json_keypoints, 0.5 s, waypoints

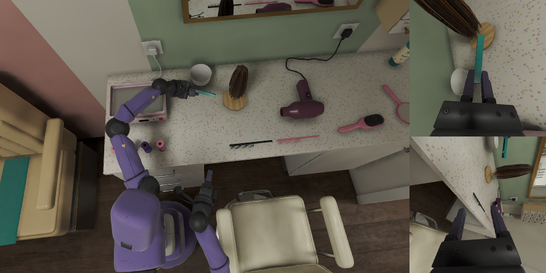R 302 187 138, 27 86 -43, 25 37 89, 47. L 295 563 145, 78 18 -60, -34 -69 -64, 13. Camera 272 21 1018, 4 35 -93, 99 -11 0
{"right": {"points": [269.9, 83.7, 189.5, 294.3, 174.4, 107.6, 310.7, 199.4, 167.5]}, "left": {"points": [202.0, 541.0, 217.2, 289.7, 551.4, 134.3, 300.8, 573.8, 155.3]}}

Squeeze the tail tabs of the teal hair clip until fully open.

{"right": {"points": [269.6, 83.9, 189.7, 293.9, 174.5, 107.8, 310.4, 199.5, 167.6]}, "left": {"points": [217.8, 565.3, 222.9, 298.5, 609.7, 145.4, 306.8, 618.3, 161.4]}}
